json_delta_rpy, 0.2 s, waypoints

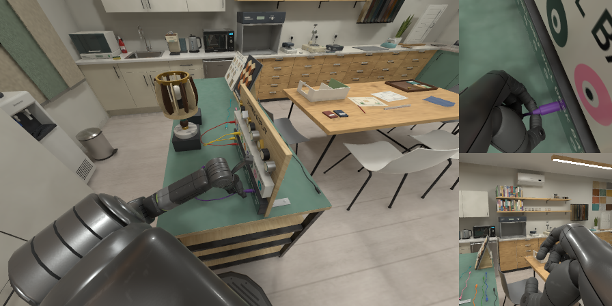R 386 -335 451, 38 79 -49, 79 1 62, 15, tips 17 25 107, 17 68 108, 6 43 75, -10 40 66, -22 39 60. L 369 186 51, 5 -58 -81, -63 -65 43, 0, tips 18 -41 106, 19 -50 108, 7 -45 63, -10 -43 56, -22 -42 51. Base. Head 35 44. Camera 61 43 609, 59 42 -69, 57 -82 0

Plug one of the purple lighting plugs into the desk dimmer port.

{"right": {"position": {"x": -0.2, "y": 1.0, "z": 0.4}, "rotation": {"roll": -0.1, "pitch": -0.1, "yaw": 0.0}, "thumb": {"thumb_x": 0.0, "thumb_y": -0.1, "thumb_z": 0.0}, "index": {"index_x": 0.0, "index_y": 0.1, "index_z": 0.1}, "middle": {"middle_x": -0.2, "middle_y": 0.2, "middle_z": 0.5}, "ring": {"ring_x": 0.0, "ring_y": 0.1, "ring_z": 0.4}, "little": {"little_x": 0.3, "little_y": 0.0, "little_z": -0.7}}, "left": {"position": {"x": -5.3, "y": 11.9, "z": 3.1}, "rotation": {"roll": 0.4, "pitch": -0.2, "yaw": 0.3}, "thumb": {"thumb_x": 3.6, "thumb_y": -25.1, "thumb_z": -19.3}, "index": {"index_x": 6.0, "index_y": 22.8, "index_z": -22.2}, "middle": {"middle_x": 0.0, "middle_y": -0.1, "middle_z": 0.0}, "ring": {"ring_x": -0.2, "ring_y": -0.3, "ring_z": -0.3}, "little": {"little_x": 0.6, "little_y": 0.7, "little_z": 0.0}}, "base": {"forward": 0.1, "left": -0.1, "turn_left": 0.0}, "head": {"pan": -0.1, "tilt": -0.1}}
